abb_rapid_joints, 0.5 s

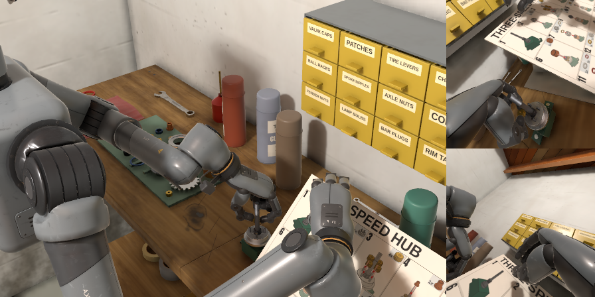R joints -11 22 41 120 109 -71 -56, 472 -359 1131, 62 55 -56, 40 39 83, 12, tips 17 32 124, 25 61 124, 6 61 124, -14 61 121. L joints 49 13 -72 101 19 -76 57, 464 -181 975, 1 0 -100, -82 57 -1, 3, tips 17 -31 107, 25 -58 109, 6 -45 67, -13 -41 59. Torso joints 754. Base. Camera -139 -918 1780, 48 68 -54, 80 -60 -5
T_ROB_R: MoveAbsJ [-10.5,22.0,40.6,120.2,109.1,-71.1,-56.4], vmax, fine, tool0;
T_ROB_R: g_MoveTo 12.5;
T_ROB_R: Set_thumb [16.7,32.3,123.6];
T_ROB_R: Set_index [24.8,61.2,124.5];
T_ROB_R: Set_middle [5.6,61.4,124.3];
T_ROB_R: Set_ring [-13.9,61.4,121.3];
T_ROB_L: MoveAbsJ [48.8,13.1,-71.7,101.3,18.7,-75.7,57.2], vmax, fine, tool0;
T_ROB_L: g_MoveTo 3.3;
T_ROB_L: Set_thumb [16.9,-31.3,107.0];
T_ROB_L: Set_index [24.9,-57.6,109.1];
T_ROB_L: Set_middle [5.6,-44.6,67.0];
T_ROB_L: Set_ring [-13.4,-41.4,59.3];
Set_torso [753.9];
Set_base [0.0,0.0,0.0];

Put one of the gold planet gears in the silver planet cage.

T_ROB_R: Set_thumb [17.1,31.9,123.3];
T_ROB_R: Set_index [24.7,61.4,124.5];
T_ROB_R: Set_middle [5.6,60.7,124.6];
T_ROB_R: Set_ring [-13.9,61.3,121.3];
T_ROB_L: MoveAbsJ [48.7,12.9,-71.9,100.7,18.4,-75.2,57.3], vmax, fine, tool0;
T_ROB_L: g_MoveTo 0.3;
T_ROB_L: Set_thumb [18.1,-33.9,106.4];
T_ROB_L: Set_index [24.9,-53.6,107.1];
T_ROB_L: Set_middle [5.6,-44.6,66.9];
T_ROB_L: Set_ring [-13.3,-41.5,59.2];
